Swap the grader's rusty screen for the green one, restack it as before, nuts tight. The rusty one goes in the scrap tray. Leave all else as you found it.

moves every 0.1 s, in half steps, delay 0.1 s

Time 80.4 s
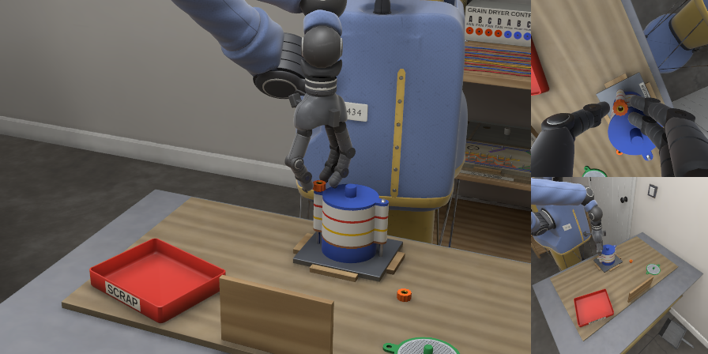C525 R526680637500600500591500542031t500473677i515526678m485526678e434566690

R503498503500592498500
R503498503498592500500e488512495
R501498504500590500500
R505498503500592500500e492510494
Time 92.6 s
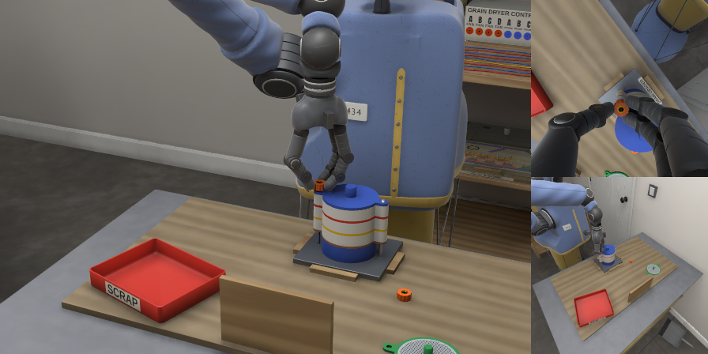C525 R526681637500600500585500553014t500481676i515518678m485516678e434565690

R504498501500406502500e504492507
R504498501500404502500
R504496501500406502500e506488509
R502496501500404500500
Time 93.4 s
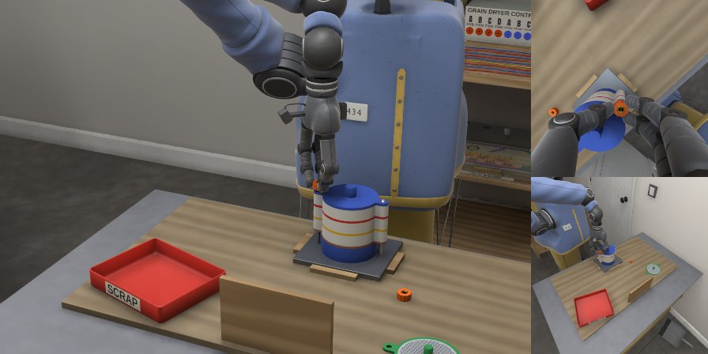C525 R527681636500600500464500593014t500481676i515517678m485516678e437561693

R503498503500404500500e504490509
R503498503500404500500
R503498503498406500500e504490509
R503496503498404500500
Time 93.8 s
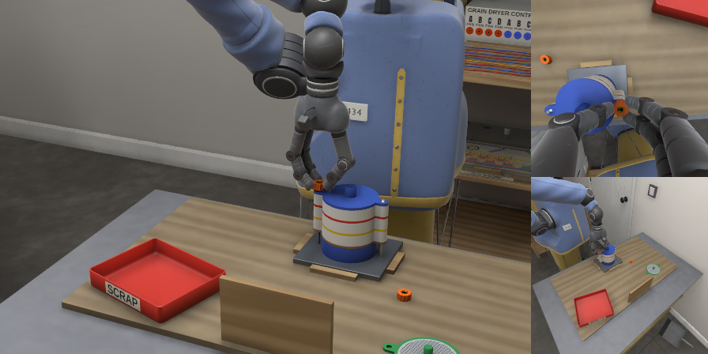C525 R527681637500600501411500546014t500481676i515517678m485516678e439558694

R503496503500404500500e504492509
R500498502500404502500
R500498502500406502500e506490509
R500496502500406500500
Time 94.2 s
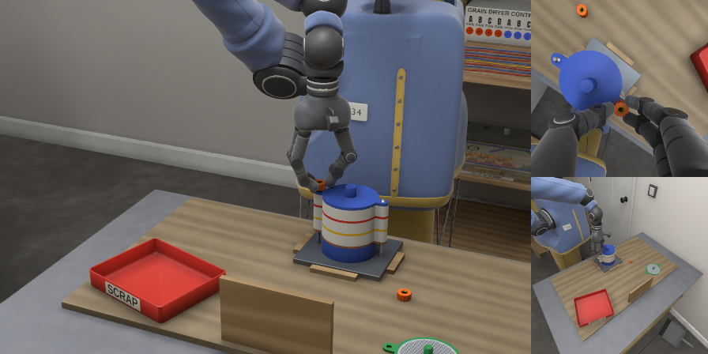C525 R527681637500600500406500466014t500481676i515517678m485516678e442555697

R500496502500406500500e503492512
R500498502500406500500
R502498501500406500500e507490511
R502498501500416500500
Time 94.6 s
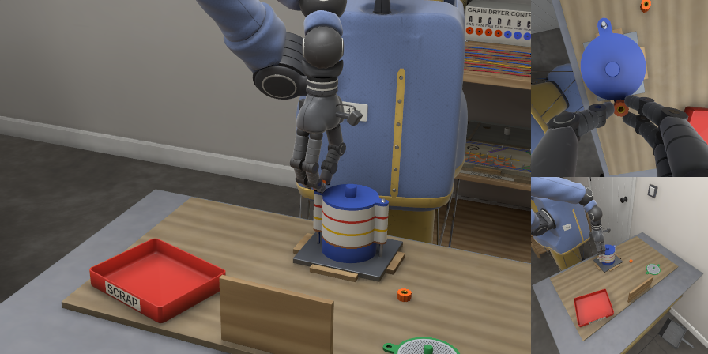C525 R527681638500600500452500412014t500481676i515517678m485516678e443553700

R502498501498454500500
R502498501500486500500
hold
hold
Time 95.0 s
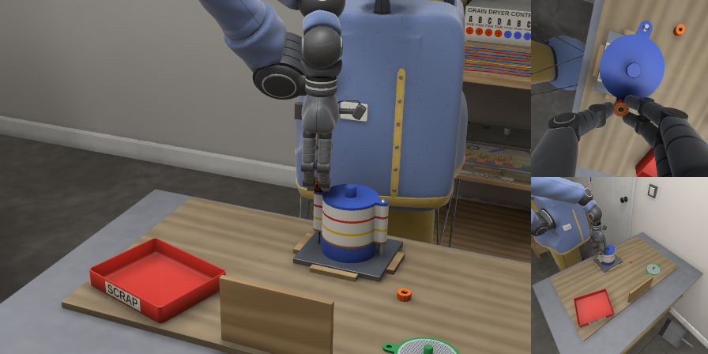C525 R527681638500600500481500402014t500481676i515517678m485516678e444552700

R504498501500502500500t500509497i500493498m500493498
R504498501500504500500t500502499i500498499m500498499
R502498501500506500500t500499500i500501500m500501500
R502498501500512500500t500498500i500503500m500502500
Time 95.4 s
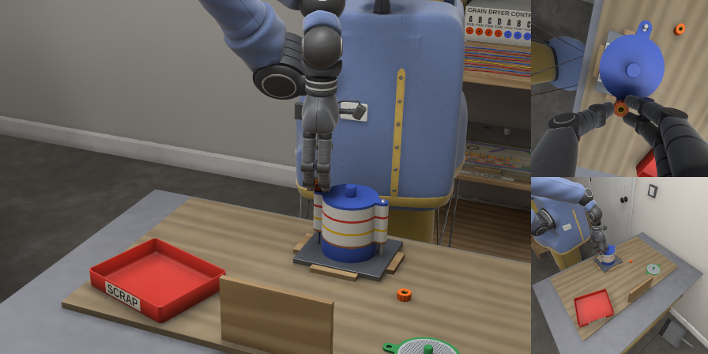C525 R527681638500600500479500402015t500480677i515518678m485517678e444552700

R504496501500522500500t500497500i500504500m500503500
R504496501500536500500t500495500i500506500m500507500
R504496501498562500500t500493500i500506500m500509500e495506495
R504498501498584500500t500496500
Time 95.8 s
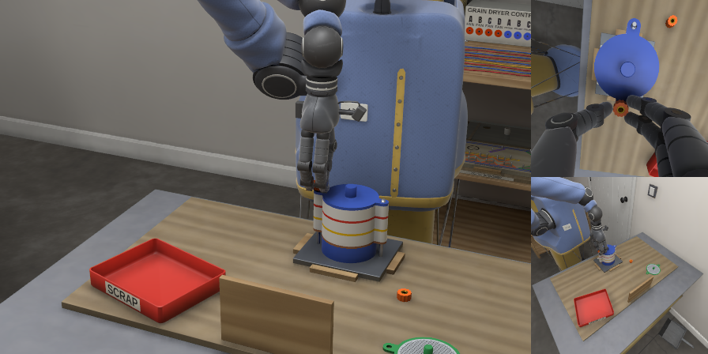C525 R527681637500600500463501407022t500476677i515522678m485520678e443553699

R504498501500594500500m500503500e489512490
R502498500500598500500
R502498500500596500500e487514489
R504498499500596498500
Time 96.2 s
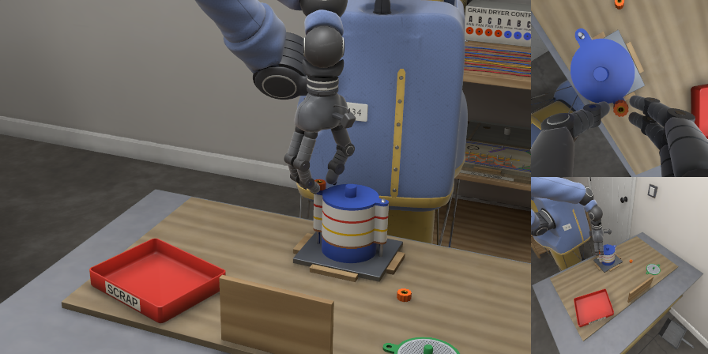C525 R527681637500600500412500452032t500472677i515526678m485527678e442555698

R502498500500594498500e487514491
R500498500500594500500
R502498501500596500500
R504498499500596500500e490514492
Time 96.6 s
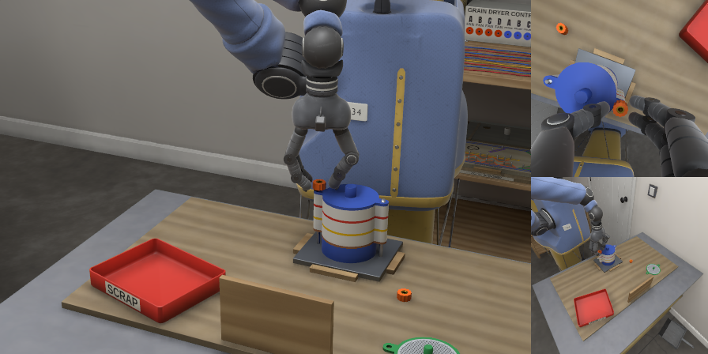C525 R527681637500600500403500523032t500472677i515526678m485527678e439557695

R502498500500598500500
R502496501498596500500e490512492
R500498502500594500500
R500498500500596500500e489514490
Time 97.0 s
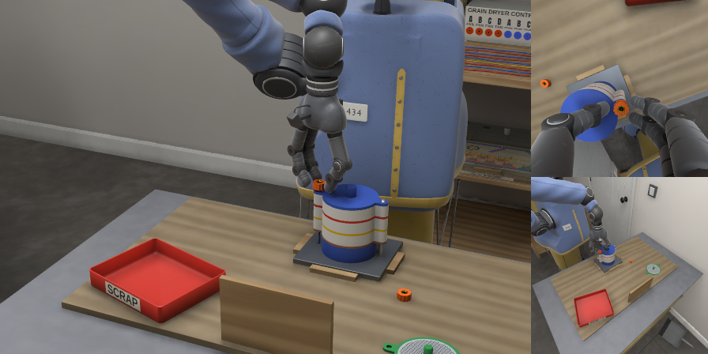C525 R527680636500600500444500583032t500472677i515526678m485527678e438560694

R500498500500596500500
R500498502500596500500e488512495
R500498502500596500500
R501498504500596500500e488514493
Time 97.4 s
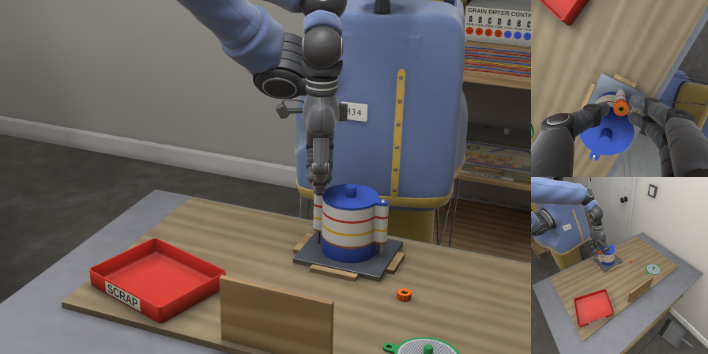C525 R527681636500600500523500597032t500472677i515526678m485527678e435563691

R501498504500596500500
R500498502500596500500e488512495
R500498502500594500500
R501498504500594500500e488512495
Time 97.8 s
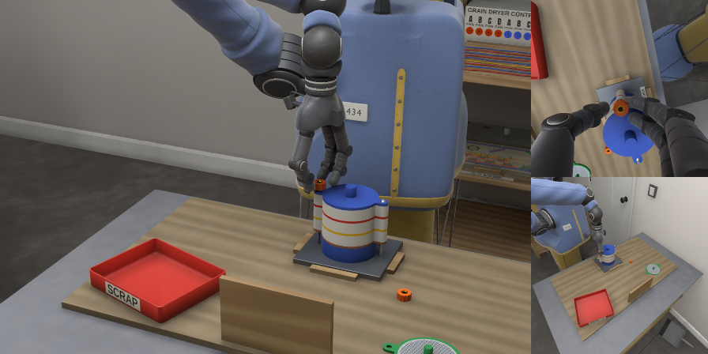C525 R526681637500600500576500565032t500472677i515526678m485527678e434565690

R503498503500594498500
R503498503500592500500e490512494
R501498504500590500500
R503496503500592500500e491512496
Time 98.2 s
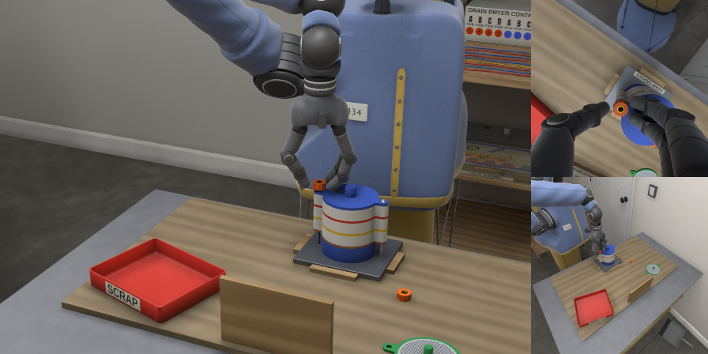C525 R526681637500600500599500490032t500472677i515526678m485527678e432568688

R503498503500592500500
R505498503500592500500e492512494
R505498503500590500500
R503498503498590500500e490512494
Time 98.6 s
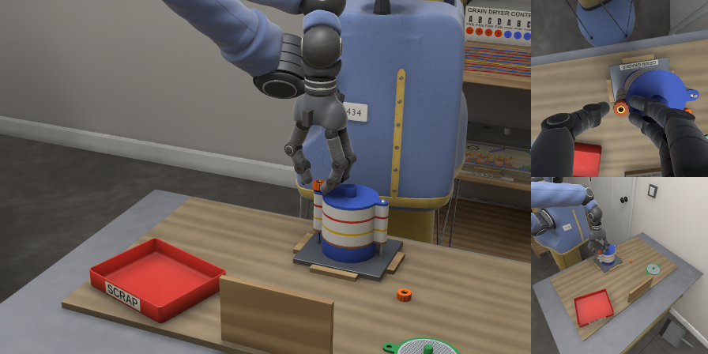C525 R526681637500600500569500428032t500472677i515526678m485527678e432570687

R502498501498592499500
R504498501500572498500e493510496
R502500501500542500500
R502498501500520500500
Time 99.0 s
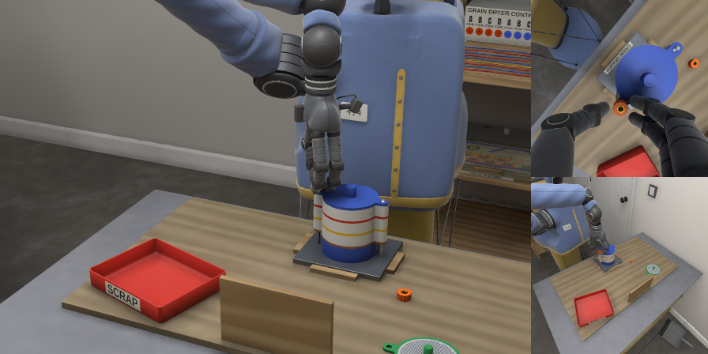C525 R527681637500600500518500402032t500472677i515526678m485527678e431571686

hold
R502498501
hold
Rt500502500i500499500m500498500
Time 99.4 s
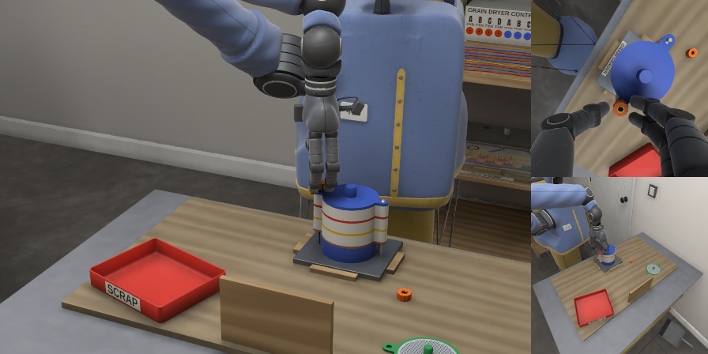C525 R527681637500600500512500401032t500472677i515526678m485527678e430572686

Rt500506500i500495500m500494500
R503498503500498500500
R503498503500496502500t500506500i500495500m500494500
R502498501500496502500t500506500i500495500m500494500
R502498501500492500500t500506500i500495500m500494500
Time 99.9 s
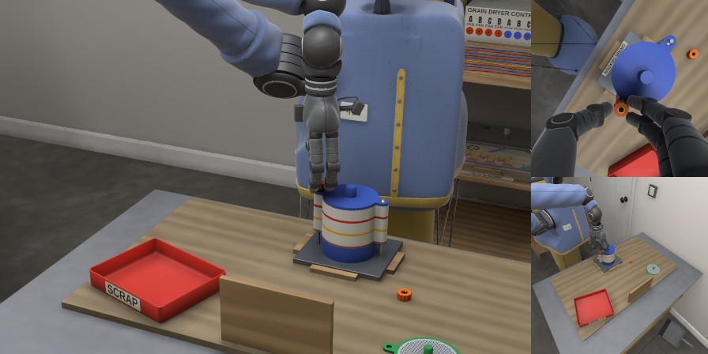C525 R527681638500600500514500401020t500479677i515521678m485520678e431571686

R502498501500486500500t500500499i500495500m500498499
R500498500500468500500t500503499i500499500m500498499
R502498500500448500500t500508497i500496498m500494498e498496507
R500498502500430500500t500515495i500493497m500490497
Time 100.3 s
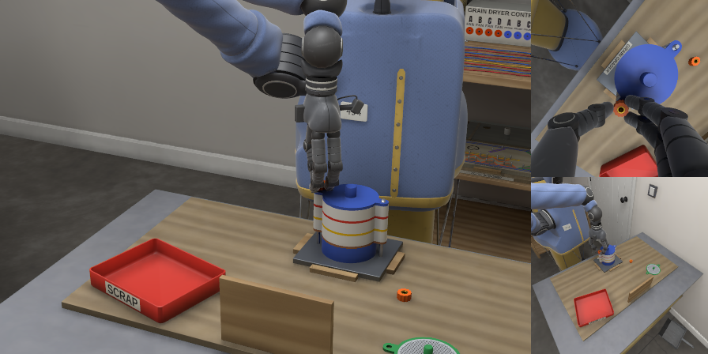C525 R527681638500600500527500404017t500479677i515518678m485519678e431572686

R500498502499416502500t500518493i500490496m500488496e500494508
R502498500499408502500
R504496499500408500500i500489496e501492506
R504496499502406500500t500515494
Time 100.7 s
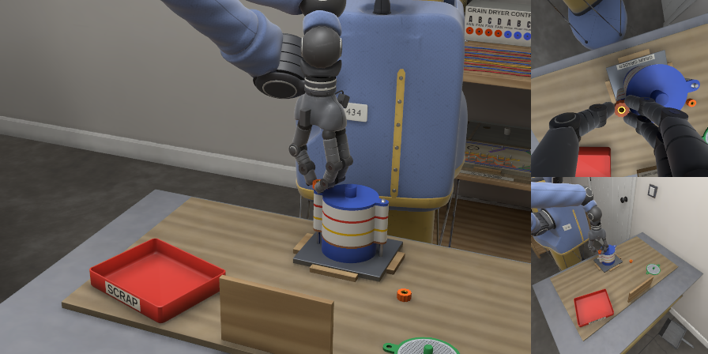C525 R526681638500600500577500437014t500481677i515518678m485517678e432570687

R504498499500406502500e503492505
R504496499500406502500
R504496501500406500500e502492508
R504498501500406500500
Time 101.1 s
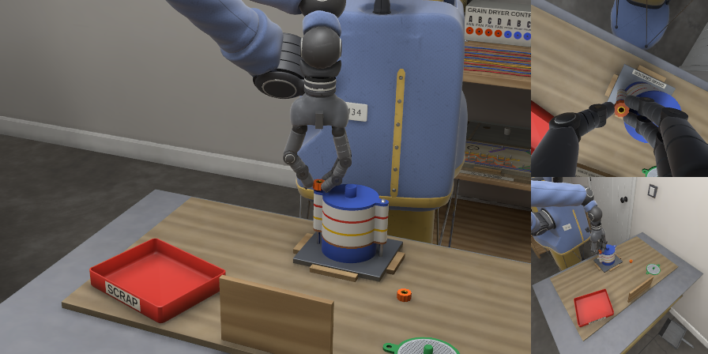C525 R526681637500600500599500512014t500481677i515517677m485517678e433567689

R504496501500408502500e504492507
R504496501500408502500
R506498501500408500500e504492507
R505498503500408500500
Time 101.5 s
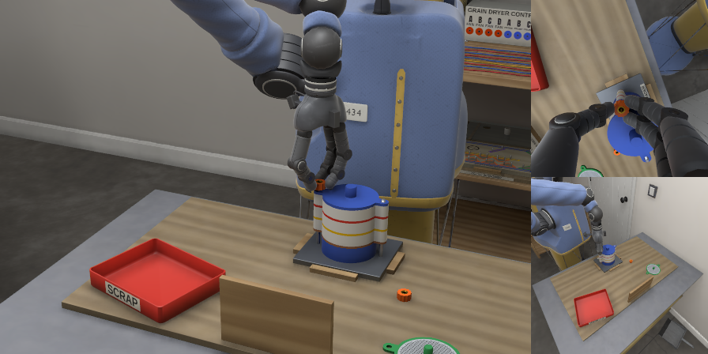C525 R526681636500600500567500574014t500481677i515517678m485517678e435565691

R505496503500408502500e506490507
R505496503500406502500
R505498503500406500500e504490507
R505498503500406500500
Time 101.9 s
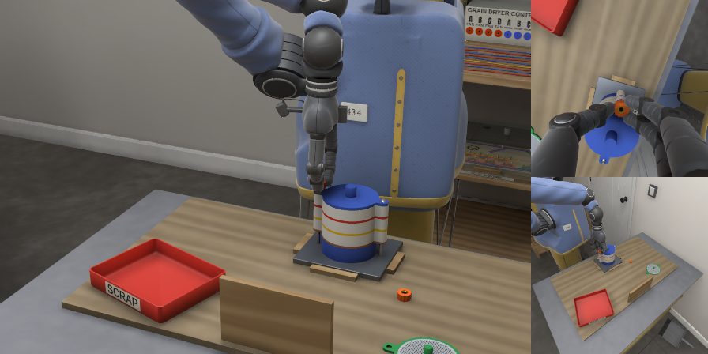C525 R527681636500600500502500600014t500481677i515517678m485517678e437562692

R505496505500408500500e504492507
R505498505500408500500
R503498505499408502500e504492509
R503496505499406502500e507488511
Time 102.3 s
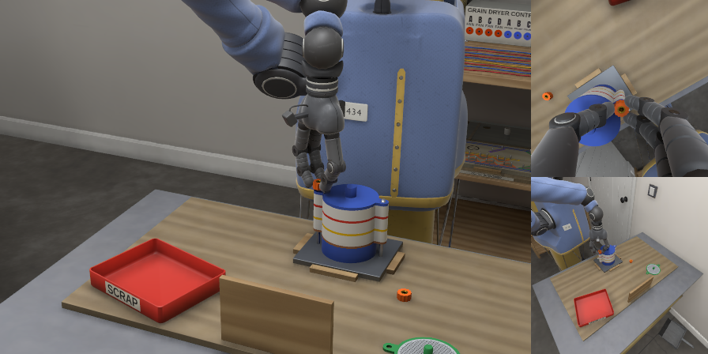C525 R527681636500600500444500583014t500481677i515517678m485517678e438560693

R503498505500406502500
R503496503502426500500e502492508
R501492504500448500500
R501492504500472500500
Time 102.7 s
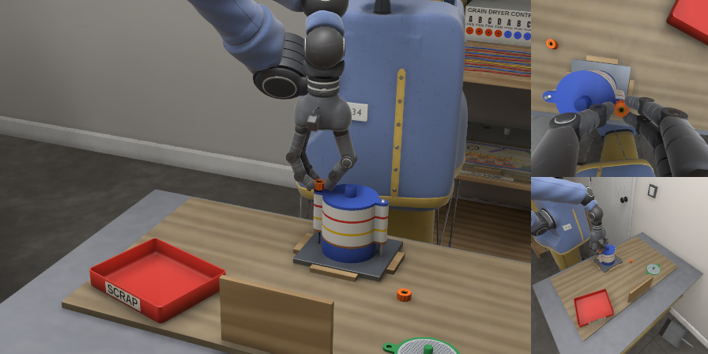C525 R528681637500600500405500530014t500481677i515517678m485517678e440558695

R502492501500490500500
hold
hold
R503492503500486500500
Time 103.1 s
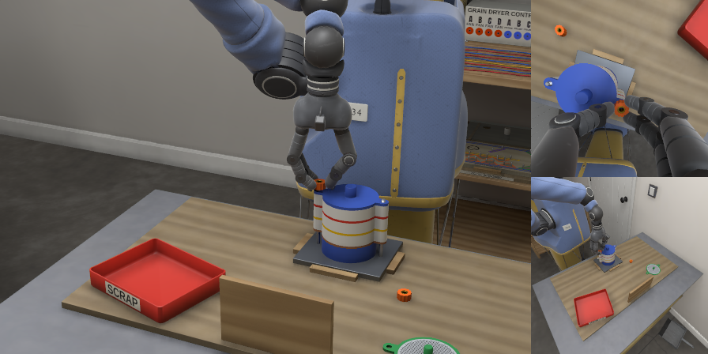C525 R528680637500600500402500518014t500481677i515517678m485517678e440557696

R501492504500466500500
R501492504500440500500e502492510
R501492504499418502500e507488513
R501492504499410502500e507490511
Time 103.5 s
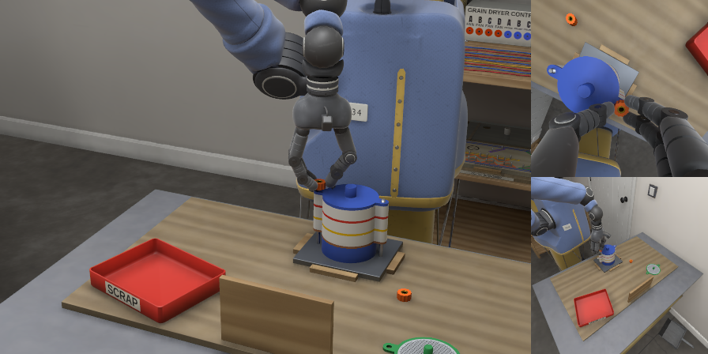C525 R527680637500600501400500492014t500481677i515517678m485517678e440556696

R501492504500408500500e505492511
R501492504500408500500e505490511
R500492502500408502500e507490511
R500492502500408502500e507490511
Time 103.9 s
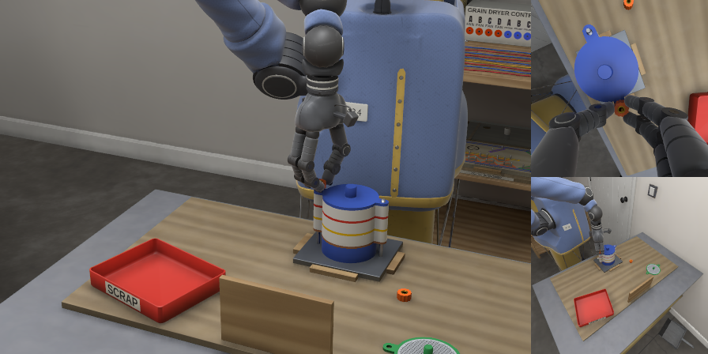C525 R527680638500600500435500424014t500481677i515517678m485517678e443553699

R500492502500414500500e505490511
R500494502500448500500e502494508
R500500502500482500500
R502500501
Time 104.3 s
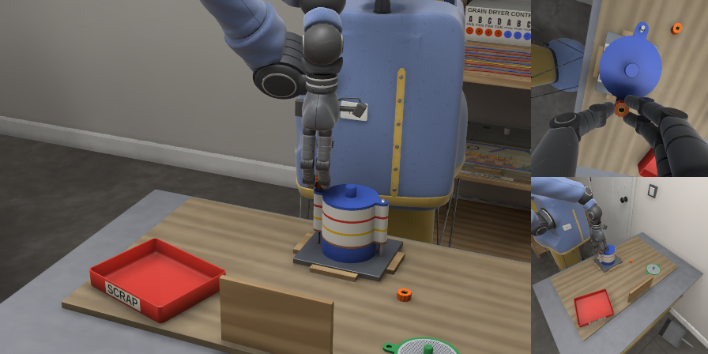C525 R527680638500600500480500402014t500481677i515517678m485517678e444551701

hold
hold
hold
R502494501
R502492501
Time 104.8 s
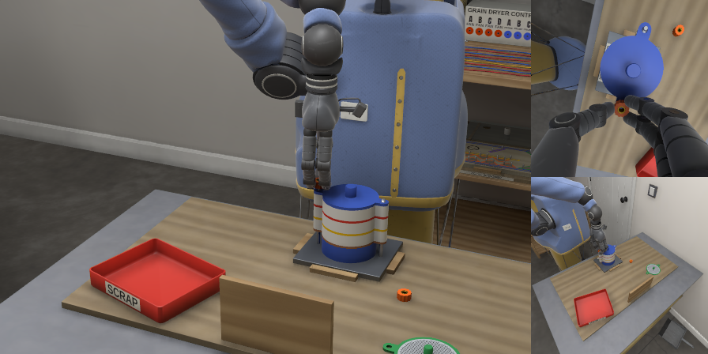C525 R527680638500600500480500402014t500481677i515517678m485517678e444551701

R502490501
R502488501
hold
hold
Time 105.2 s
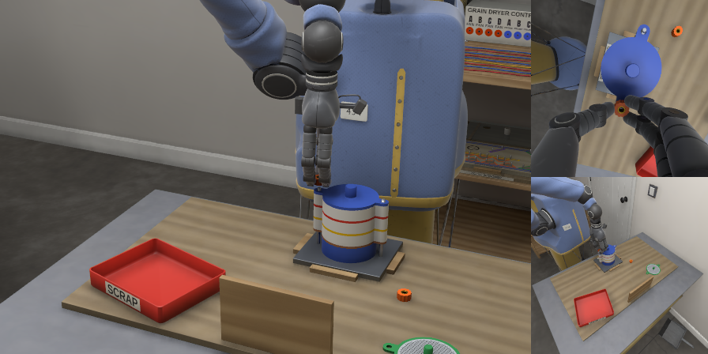C525 R527678638500600500480500402014t500481677i515517678m485517678e444551702

hold
R498488499
R491482496500506500500
R472490488500526500500
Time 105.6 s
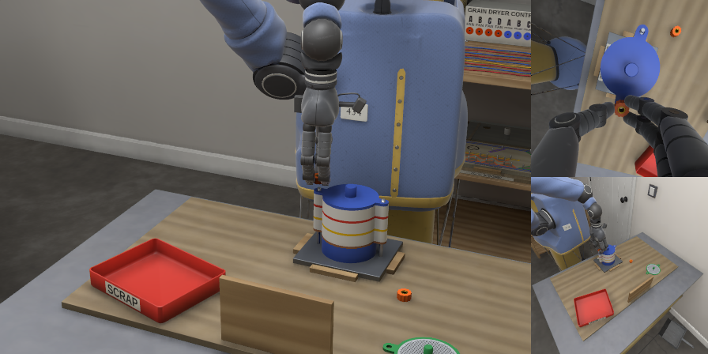C525 R526677637500600500479500402014t500481677i515517678m485517678e444551702

R451504477500546502500e456534490
R439520469500564500500e439556476
R432532465500576500500
R432544467499584502500
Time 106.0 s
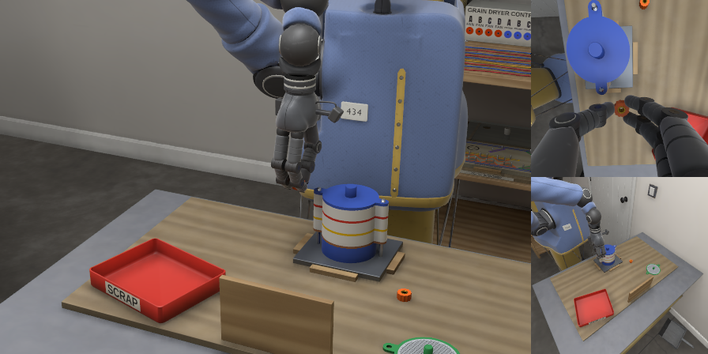C525 R515679631501600500443501418014t500481677i515517678m485517678e435558701

R435554468499590502500
R442566471498592500500e457556475
R446574474498590500500e461556474
R458580481498586500500e468556471
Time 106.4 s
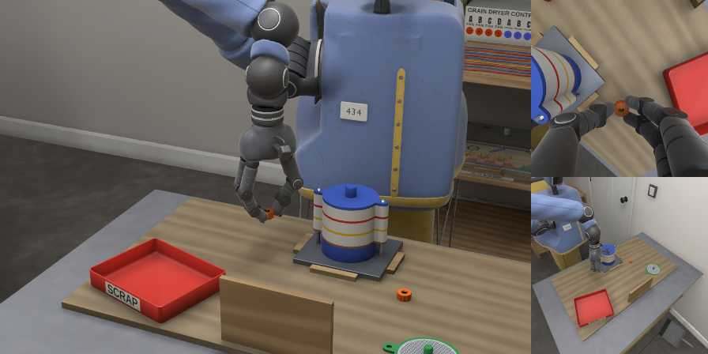C525 R499695623500600501402501481014t500481677i515517678m485517678e423572695

R472580486498582500500
R486570493498564500500e471564464
R495556497498538500500e467568467
R498538500498518500500e478552477
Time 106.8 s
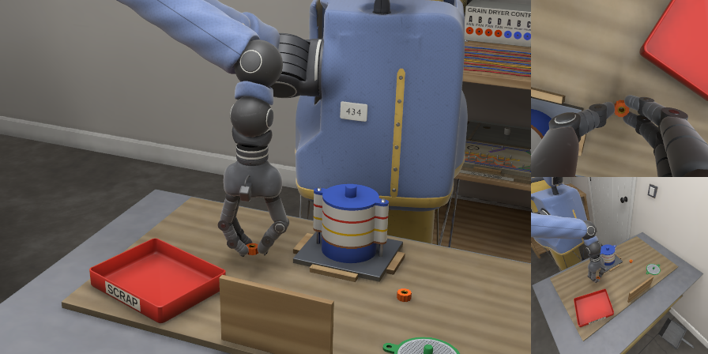C525 R494711621500600500404500528014t500481677i515517678m485517678e417585687

R502522501e491528488
R503508503e497514495
hold
hold
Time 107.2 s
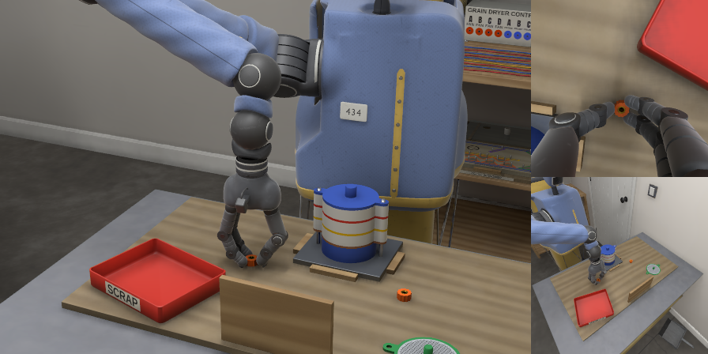C525 R494715621500600500405500530014t500481677i515517678m485517678e415588686

Rt500513495i500491497m500490497
Rt500506498i500496499m500496499
R502500501t500499500i500501500m500501500
Rt500498500i500502500m500502500
Rt500497500i500503500m500503500
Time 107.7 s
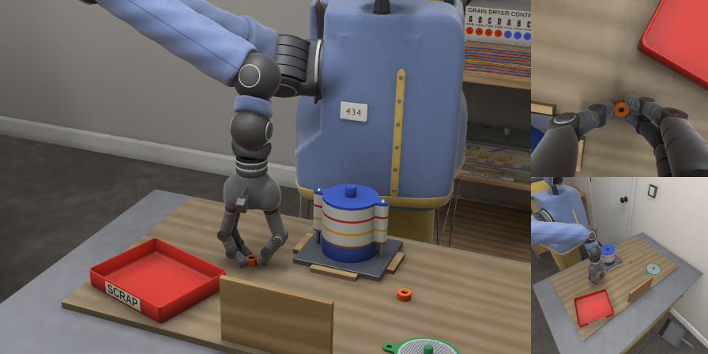C525 R494715621500600500405500530016t500480677i515519678m485518678e415588686

Rt500496500i500504500m500504500
Rt500489500i500511500m500512500
Rt500478500i500520500m500522500
Rt500468499i500524500m500530499
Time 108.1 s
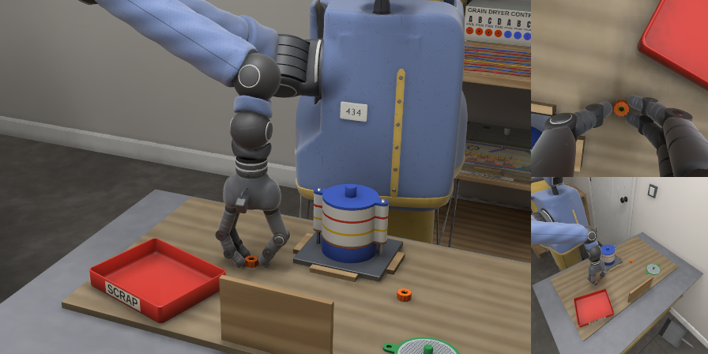C525 R494715621500600500405500530036t500470677i515529678m485528678e415589686

Rt500462497i500529500m500538498
Rt500471498i500536498m500544495
Rt500479500i500541496m500536496
Ri500538494m500513500
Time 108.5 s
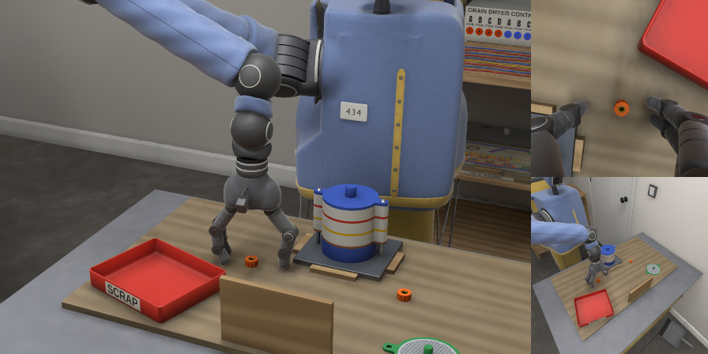C525 R494715621500600500405500530118t500431675i515568677m485575675e415589686

Ri500511499m500498503
Rt500499501i500494502m500492503
Ri500487504m500495502
hold
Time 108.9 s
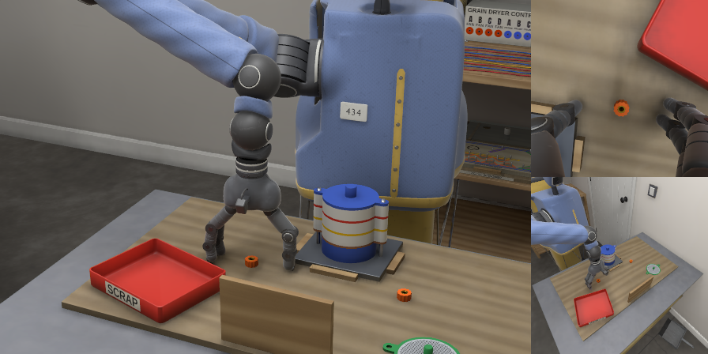C525 R494715621500600500405500530127t500427676i515579676m485573677e415589686

Ri500495501
hold
hold
Rm500499500
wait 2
R502484501
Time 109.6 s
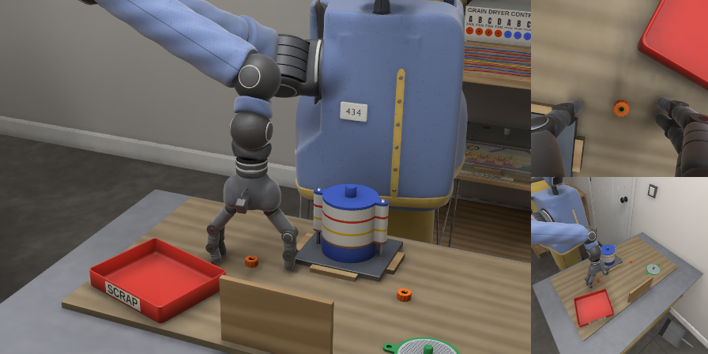C525 R494715621500600500405500530123t500427677i515572678m485572678e415589686

R502468501500504502500
R505444503500516500500
R513422503500532500500
R524408507500552500500e515462521
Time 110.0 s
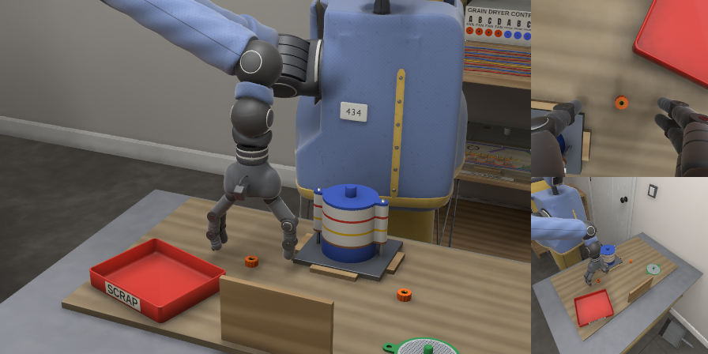C525 R495706621500600500408500539123t500427677i515572678m485572678e416586688

R539406509500568500500e524458515
R556408511500578500500e532460505
R571420514500578500500e537466493
R582436515502576500500e543470483
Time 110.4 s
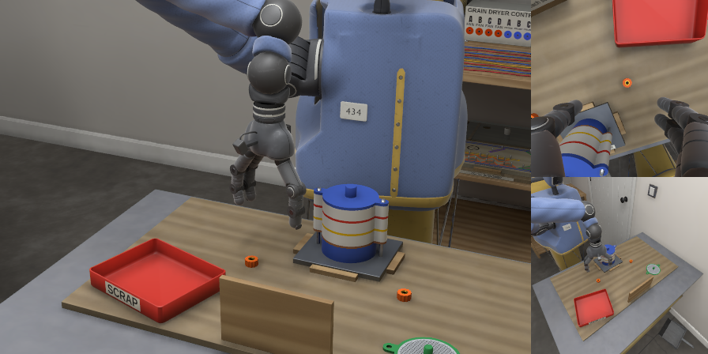C525 R506684624499600499446500584123t500427677i515572678m485572678e423574691

R589450518501574498500e546476477
R593464519500572498500e546482468
R595478520500570498500e548490460
R595496520501570498500e548500453
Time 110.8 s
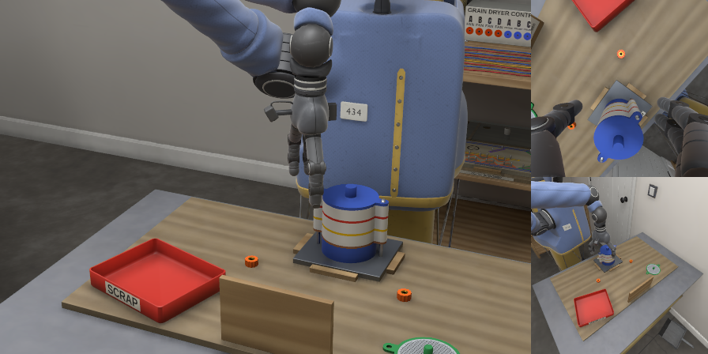C525 R526676627499600499499501600123t500427677i515572678m485572678e435569684

R593514519501570498500e549508447
R574534515500556498500
R544546510500534498500
R520542506500516498500
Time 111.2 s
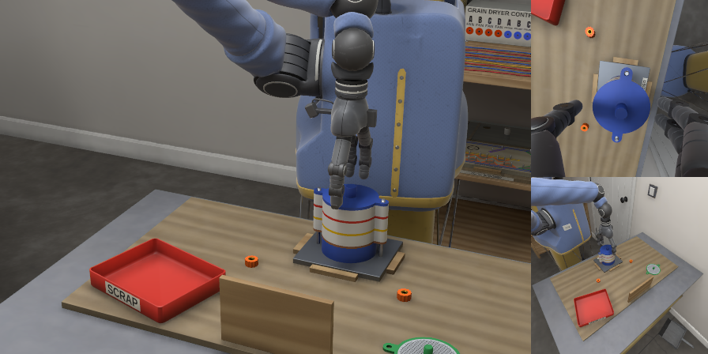C525 R541681630499600500537501593123t500427677i515572678m485572678e443570676

R507530502
R502516501
hold
hold
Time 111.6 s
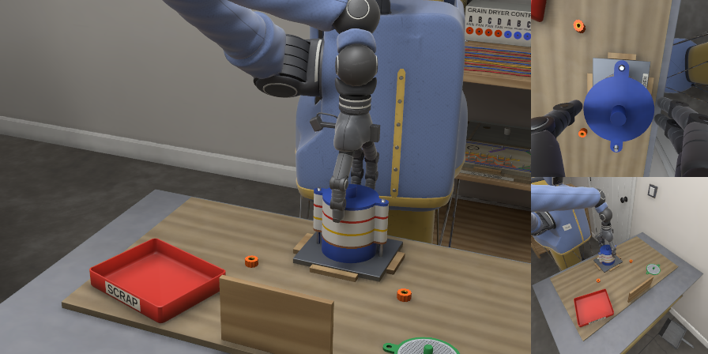C525 R542687630500600500541500591123t500427677i515572678m485572678e444574671

Rt500501500i500498500m500497500
Rt500504500i500494500m500494500
Rt500504500
Rt500504500i500494500m500494500
Rt500503500i500494500m500494500
